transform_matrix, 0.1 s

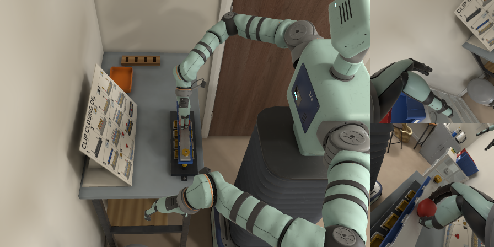R 428 -141 149, 0 -1 -100, 9 100 -1, 36, tips 13 15 104, 20 64 105, 5 63 105. L 497 322 323, 0 0 -100, -100 0 0, 81, tips 13 10 103, 18 -89 104, 3 -90 105. Base. Camera 504 681 1195, -6 -61 -79, -100 3 5
right matrix: -0.996 0.086 -0.001 0.428 0.086 0.996 -0.010 -0.141 0.000 -0.010 -1.000 0.149; gripper: 0.036; thumb: 0.013 0.015 0.104; index: 0.020 0.064 0.105; middle: 0.005 0.063 0.105
left matrix: 0.001 -1.000 -0.002 0.497 -1.000 -0.001 -0.001 0.322 0.001 0.002 -1.000 0.323; gripper: 0.081; thumb: 0.013 0.010 0.103; index: 0.018 -0.089 0.104; middle: 0.003 -0.090 0.105
base: 0.000 0.000 0.000

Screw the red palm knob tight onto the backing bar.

right matrix: -0.870 0.494 -0.004 0.427 0.494 0.870 -0.005 -0.141 0.001 -0.007 -1.000 0.149; gripper: 0.022; thumb: 0.014 0.031 0.101; index: 0.019 0.054 0.103; middle: 0.005 0.054 0.102
left matrix: 0.001 -1.000 -0.002 0.498 -1.000 -0.001 0.000 0.322 0.000 0.002 -1.000 0.323
base: 0.000 0.000 -0.001
